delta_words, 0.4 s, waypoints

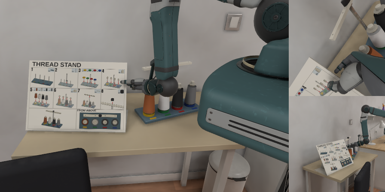R -71 342 819, -95 7 32, 31 53 79, 16, tips 15 25 124, 15 69 125, 7 44 73. Base. Camera 1309, 1 44 90, 100 -3 0

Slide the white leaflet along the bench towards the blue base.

R right 20 up 5 near 12 tipright 2 close 1t500500500i500500501m499500501 B500500500
